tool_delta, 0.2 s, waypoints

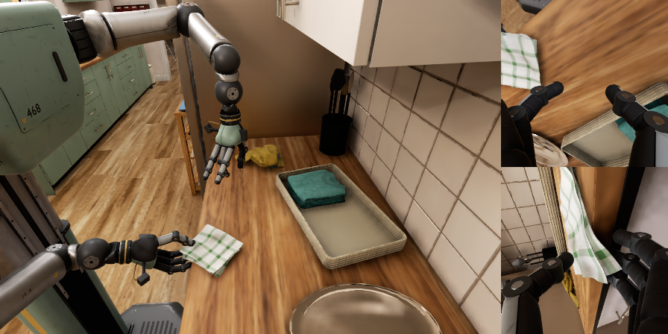R -202 602 506, 91 30 28, -29 96 -8, 37, tips 0 -22 143, 23 40 146, 0 33 146, -23 22 146. L -72 456 693, -1 99 -11, 57 10 82, 48, tips 0 34 145, 23 -101 130, 0 -32 147, -23 -101 131. Base. Camera 1524, -2 55 84, 100 4 0

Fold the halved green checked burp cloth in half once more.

R500498498500500500494t500504499i500495500m500497500r500497500 L500500500500500500499t500500500i500499499m500500500r500497497 B500500500
